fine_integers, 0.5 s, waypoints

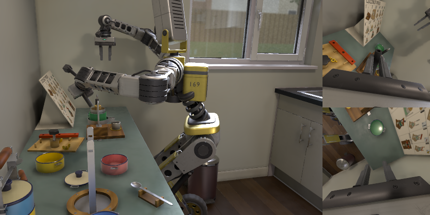R 459 -220 343, 0 0 -100, 99 13 0, 36. L 404 237 233, 43 -79 -43, -66 -60 45, 16. Base. Camera -85 1312 465, 13 -96 -25, -99 -14 3
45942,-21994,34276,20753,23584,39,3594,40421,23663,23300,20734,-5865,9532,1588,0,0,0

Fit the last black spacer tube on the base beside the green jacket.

45935,-21999,34279,20753,23584,43,3594,37839,18684,27523,15871,-11266,11747,907,4,4,-4
